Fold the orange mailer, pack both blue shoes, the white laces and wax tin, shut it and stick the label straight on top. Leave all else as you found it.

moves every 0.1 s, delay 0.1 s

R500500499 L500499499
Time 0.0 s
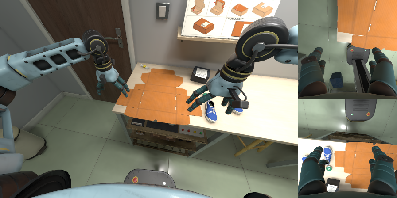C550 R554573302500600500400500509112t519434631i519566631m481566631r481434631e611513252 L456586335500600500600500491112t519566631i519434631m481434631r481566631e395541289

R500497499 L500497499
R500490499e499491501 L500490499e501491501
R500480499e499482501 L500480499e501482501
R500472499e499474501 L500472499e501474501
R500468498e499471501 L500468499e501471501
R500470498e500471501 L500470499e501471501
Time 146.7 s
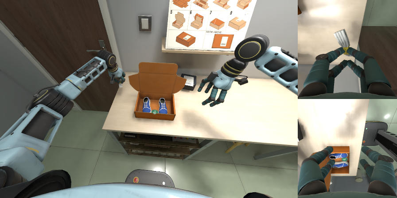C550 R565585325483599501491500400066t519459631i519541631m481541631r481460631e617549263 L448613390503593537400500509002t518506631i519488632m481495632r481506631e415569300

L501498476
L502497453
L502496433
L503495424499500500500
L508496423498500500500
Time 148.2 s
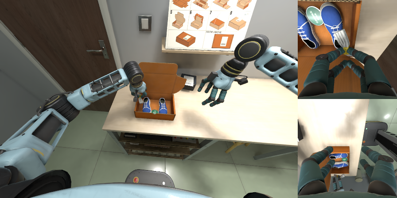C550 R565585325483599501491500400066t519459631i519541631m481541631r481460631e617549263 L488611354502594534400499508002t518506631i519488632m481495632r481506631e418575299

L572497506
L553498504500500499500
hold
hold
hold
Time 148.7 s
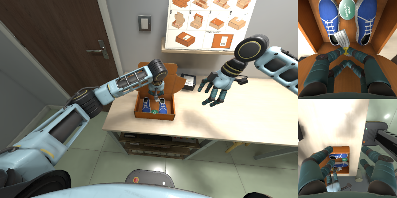C550 R565585325483599501491500400066t519459631i519541631m481541631r481460631e617549263 L510610356502594534400500508002t518506631i519488632m481495632r481506631e440573304

hold
hold
hold
hold
hold
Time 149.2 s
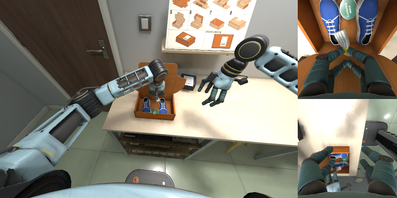C550 R565585325483599501491500400066t519459631i519541631m481541631r481460631e617549263 L510610356503594534400500508002t518506631i519488632m481495632r481506631e441573304

L498499500
hold
hold
hold
hold
L498522499
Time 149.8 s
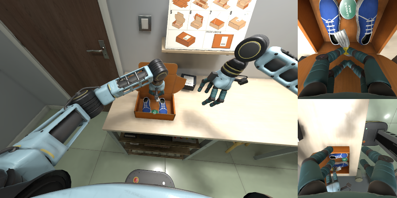C550 R565585325483599501491500400066t519459631i519541631m481541631r481460631e617549263 L510610356503594534400500508002t518506631i519488632m481495632r481506631e441573304

L498544498
L498560498
L498560498
L499550499
L499538499
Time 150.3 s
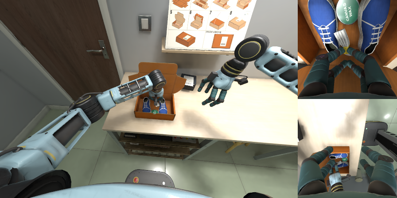C550 R565585325483599501491500400066t519459631i519541631m481541631r481460631e617549263 L510625356503594534400500508002t518506631i519488632m481495632r481506631e441579301

L499523499
L499512498
hold
hold
hold
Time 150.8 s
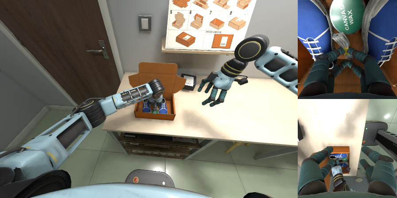C550 R565585325483599501491500400066t519459631i519541631m481541631r481460631e617550263 L510635356503594534400500508002t518506631i519488632m481495632r481506631e442583299

hold
Rt500512500i500488500m500488500r500512500 L499498499t500491496i500516493m500513493r500488493
Lt500504499i500503497m500498498r500501498
Rt500502500i500498500m500497500r500503500 L499497499t500517500i500489499m500483500r500517500
Rt500505500i500492499m500492499r500508499 L499497499t500521500i500484499m500477500r500522500
Rt500501500i500497499m500498500r500502500 L499497499t500518499i500483499m500481500e501495503
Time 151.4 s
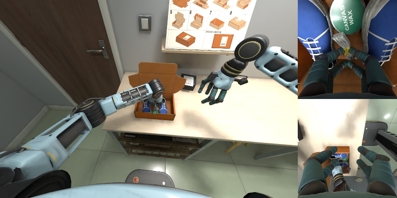C550 R565585325483599501491500400048t519469631i519532631m481532631r481468631e617550263 L510635356503594534400500508011t518513631i519486631m481491631r481509631e441583299

Rt500506500i500491499m500492499r500508499 L499493499t500509500
Rt499500500i500500501m500500501r500500501 L499474498t500502500i500496500
Rt500504499i500495499m500495499r500505499 L498453497
Rt500500501i500502500m500502500r500498500 L494436496500501501500
Rr500498500 L489430495499503501500i500501500
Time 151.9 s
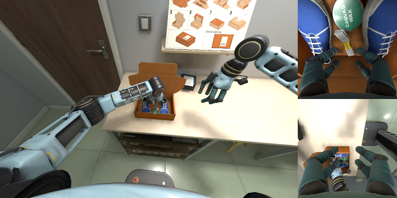C550 R565585325483599501491500400039t519472631i519527631m481527631r481473631e617550263 L510629356503594534400500508042t518529631i519471631m481472631r481528631e440580301

Rt500499501 L479434495497513504500
Rm500501501 L469442496495525506500
L459451497494534508500
R497498501 L452456498493539508500
R492495513 L449458498493540507500
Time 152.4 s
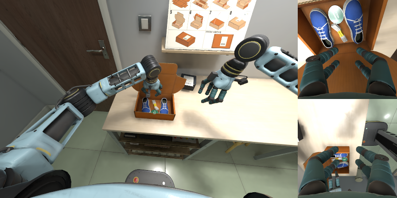C550 R565585325483598501491500400040t519472632i519528631m481528631r481472631e617550263 L502605355505595530404496528041t518529631i519471631m481472631r481528631e433570304

R486490527 L448459499493541506500
R480487539 L447459499494541505500
R478485545 L447460500494542504500
R477486547 L449461501495542503500
R478487548 L454464505495542503500e478470495
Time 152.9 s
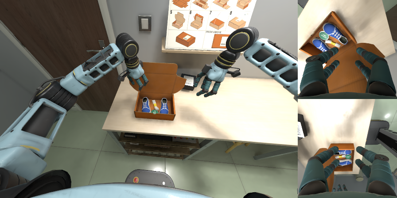C550 R561582335483598501491499400041t519472632i519528631m481528631r481471631e610548273 L483589354510598518433494574041t518529631i519471631m481472631r481528631e419562303

R480489548 L465470515496542501500
R481491549 L477477527496541500500
R483494551 L492485541497541499500
R486496550 L502492548498539498500
R490498536 L506497538499529499500
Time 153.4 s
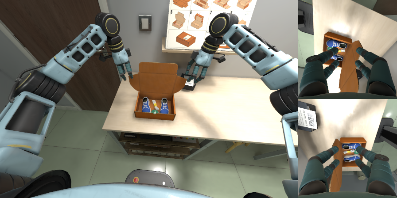C550 R553577355483598500492499400041t519472632i519528631m481528631r481471631e593544287 L470578361516599504483499598041t518529631i519471631m481472631r481528631e418552303

L505499521500517499500
R498499506 L502500506
hold
hold
hold
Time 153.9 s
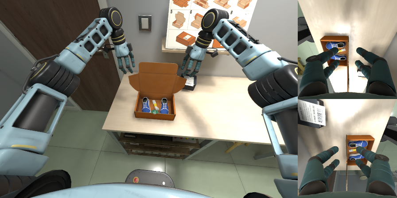C550 R551577364483598501491499400041t519472632i519528631m481528631r481471631e581542292 L472577370518598498509500600041t518529631i519471631m481472631r481528631e430547306

L501502477500500502500
L503503454501500504500e462513492
L506510435501500505500e452514488
L511519429501500506500
L519532435499501506500
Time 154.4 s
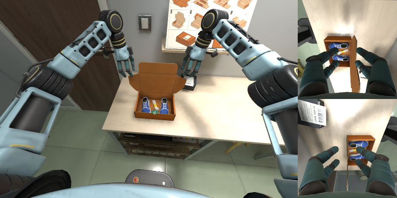C550 R551577364483599501491500400041t519472632i519528631m481528631r481471631e581542291 L473578361514599500508499600041t518529631i519471631m481472631r481528631e420550304

L527543443499501506500
L533549452499501506500
L536553455499500505500
L536553456499500505500
L535554457499500505500
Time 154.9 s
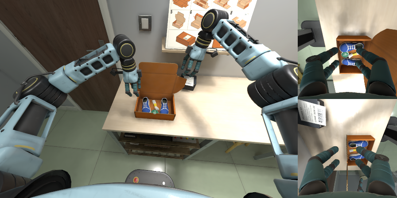C550 R551577364483599501491500400041t519472632i519528631m481528631r481471631e581542292 L482594340506600500509499600041t518529631i519471631m481472631r481528631e415558302

L531557461500500505500
L526560467e517524500
L517562476500501502500
L509559484
L503550489
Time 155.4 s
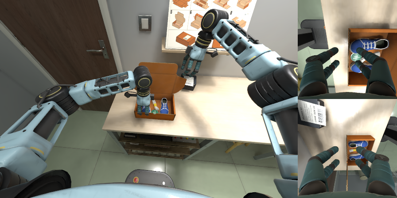C550 R551577364483599501491500400041t519472632i519528631m481528631r481471631e581542292 L493617326499600500509500600041t518529631i519471631m481472631r481528631e421568302

L500539492
L499527496
L499517500
L499510504
L500505507
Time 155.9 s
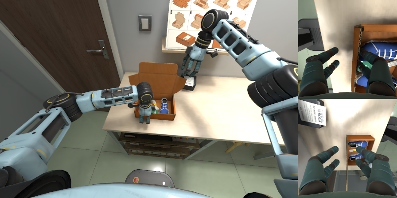C550 R551577364483599501491500400041t519472632i519528631m481528631r481471631e581542292 L494632324499600500510500600041t519528631i519471631m481472631r481528631e422575300

L501502508
L501501509
Lr500501500
hold
hold
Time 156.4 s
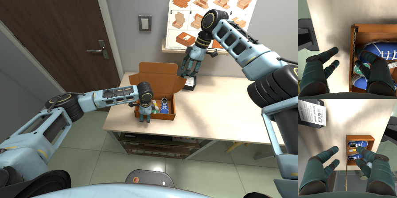C550 R551577364483599501491500400041t519472632i519528631m481528631r481471631e581542292 L495633327499600500510500600041t519528631i519471631m481472631r481528631e423574300

hold
hold
R500500498 L498476501500500499500t500501499
R501500499501501500500 L496453503500500497500r500502500
L490435510500500496500t500501500r500501500
L483431516500500496500
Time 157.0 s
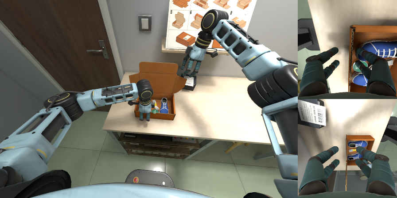C550 R551578364483599501491500400041t519472632i519528631m481528631r481471631e582542292 L494628327500600500510500600041t519529631i519471631m481472631r481529631e422573301

R500500498500501500500 L475433524499500496500t500500501
L470436531499500496500t500499500
L467438534499500496500
L466439536499500496500e489471500
L465439536500500496500
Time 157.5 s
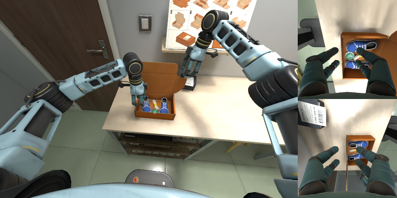C550 R551578364483598502490500401041t519472632i519528631m481528631r481471631e582542292 L486603337506600499510500600041t519529631i519471631m481472631r481529631e416562301

L467441538500500496500
L471448545500500495500
L478459555500501495500
L487473565500501495500
L495486568500500496500
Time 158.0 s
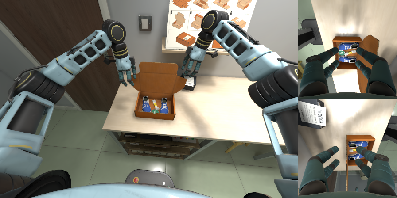C550 R551578364483599502490500401041t519472632i519528631m481528631r481471631e582543292 L474581354513599498510500600041t519528631i519471631m481472631r481529631e417552303

L499495551
hold
hold
hold
hold
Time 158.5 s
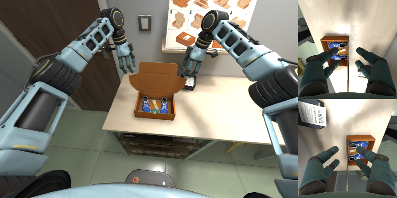C550 R551578364483598502490500401041t519472632i519528631m481528631r481471631e582542291 L472578372517599497510501599041t519528631i519471631m481472631r481529631e432545306

L500500499
hold
hold
hold
hold
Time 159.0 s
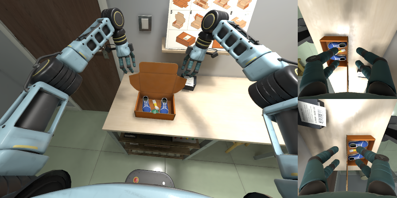C550 R551578364483598502490500401041t519472632i519528631m481528631r481471631e582542291 L472578372516599498510500600041t519528631i519471631m481472631r481529631e432545306

hold
R500499497 L500500497
hold
hold
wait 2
R497509499500499500500t500506500i500496501m500494500r500504501 L502509498500501500500t500495500i500505500m500505500r500495500
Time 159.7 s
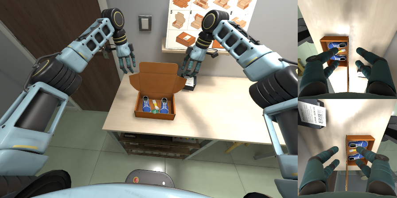C550 R551578364483598502490500401041t519472632i519528631m481528631r481471631e583543291 L473578372516599498510500600041t519528631i519471631m481472631r481529631e432545306

R495519500500498500500 L505518498500503500500
R493527500500497500500t500506499i500495500r500505500 L507526499t500495500i500505500m500505500
R492530500500497500500t500506500i500495500m500494500r500506500e497511502 L508529499501504499500t500495500i500505500m500505500r500496500
R492530500500497500500t500506500i500494500m500494500r500506500 L508530499501504499500t500495500i500504500m500505500r500496500
R492528500500497500500t500505500i500495500m500494500r500506500 L507529498t500495500i500504500m500505500r500496500
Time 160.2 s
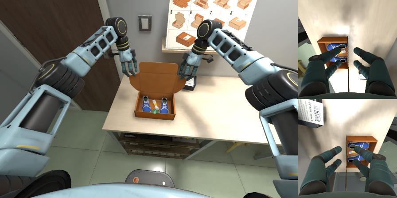C550 R549586364483599501493500400026t519480631i519523631m481521631r481478631e582546292 L475585372517599498513500599027t519521631i519478631m481478631r481523631e432548306

R494520499t500506500i500495500m500494500r500506500 L505521498500502499500t500495500i500504500m500505500r500496500
R497512499t500506500i500495500m500494500r500506500 Lt500495500i500504500m500505500r500496500
Rt500505500i500495500m500494500r500506500 Lt500495500i500504500m500505500r500496500
R500501498501501500500t500506500i500495500m500494500r500506500 L500500498501499500500t500495500i500504500m500505500r500496500
R499500495501509500500t500506500i500495500m500494500r500506500 L500499494501491500500t500495500i500504500m500505500r500496500e491501498
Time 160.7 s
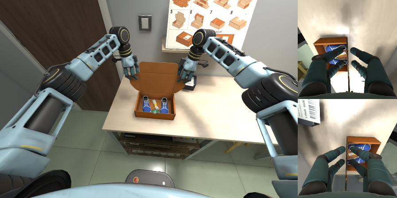C550 R547592365483599501495500400010t519489631i519515631m481512631r481486631e582548292 L476592372517598497516500599014t519513631i519483631m481485631r481518631e432552306

R499500491502518500500t500506500i500495500m500494500r500506500 L500499491502482500500t500495500i500504500m500505500r500496500e483503497
R498500488503525500500i500495500m500494500r500506500 L499500488502475499500t500495500i500504500m500505500r500496500e476506495
R497500486503529501500t500500499i500495500m500499500r500505500 L500500486503472499500t500499500i500504500m500505500r500496500e474507493
R496500486503530501500t500500499i500494500m500499499r500501500 L500500485503471498500t500501500i500504500m500502500r500496500
R496500486503530501500t500506498i500497499m500492497r500504498 L501500486503470498500i500504500m500500499r500496500
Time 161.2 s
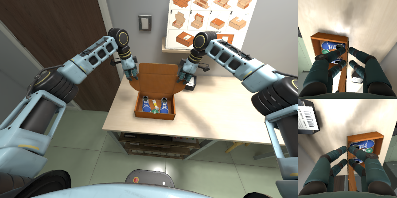C550 R547592362484598508469503405001t519492632i519509632m481509633r481493632e588549290 L476592369517598505490497599004t519509632i519489631m481490632r481512631e425554305

R495501487503530502500t500511496i500494497m500486494r500509496 L502501486502470498500i500504500m500500499r500496500
R494501487503530502500t500515494i500490494m500481491r500514493 L503501487502470497500i500504500r500496500
R494501488503531502500i500488494m500481491 L504501487502470497500i500504500m500501500r500496500
R493500489503531502500i500488493 L505501487502469497500t500496498i500501499m500503499r500499499
R493500490503531503500i500487493 L506501488502469497500t500492497i500506497m500508497r500494497
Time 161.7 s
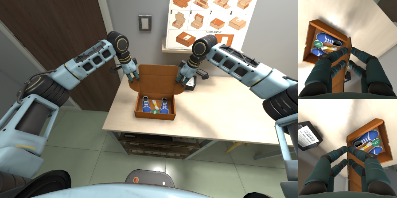C550 R545593358488598519434506425000t519494632i519508631m481508632r481494631e595551286 L477592365516597516451494587002t519512632i519495631m481489631r481507631e417557303

R492501490503530503500r500514493e504499497 L506502488502469496500t500489495i500510494m500514494r500490494
R491501490503530503500e502498499 L507501489502470496500t500488495i500512494m500515493r500488494
R491501490503530503500 L507501489503470496500
R490501492503530503500 L508501490503470496500t500490496m500513494
R490501492503530504500 L508501491503470496500
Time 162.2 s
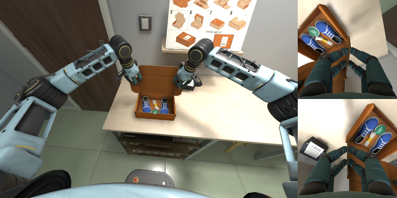C550 R542593354494596527410506458000t519494632i519508631m481507632r481493631e598550284 L479593361511596525420494560000t519510631i519496630m481491631r481506630e414559301

R490501493503530504500 L508501491502470495500
R490501494504530504500 L509501492502470495500
R490502495504530504500 L509501492502470494500
R490502494505529504500 L509502493503471494500
R491504491508524504500 L507504489507476494500e499504499
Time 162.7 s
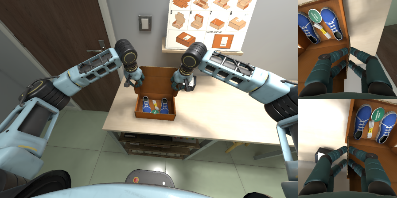C550 R539594352501595532400502497000t519494632i519508631m481507632r481493631e597551285 L482594358506595532403498524000t519510631i519496630m481492630r481506630e416561302

R492507486513518503500 L505507485512482495500
R494512480519509501500e515506489 L502512479519490496500e492505495
R496517475524503499500 L499517475524497497500e473515484
R496521474528500497500 L498521474528500497500
R497525475529499497500 L498525475529502496500
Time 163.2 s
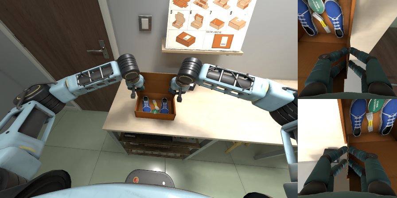C550 R537597347507586551401498516000t519495631i519508631m481507632r481493631e600553283 L483597353503586552400501504000t519510631i519496630m481492630r481506630e411563300

R497527479530499497500 L498527479530501496500
R497528483530499497500 L499529482530501496500
R497530487530499497500 L499530486530501497500
R498531490530499497500 L500532490530501497500
R498533493530499497500 L500533493530500497500
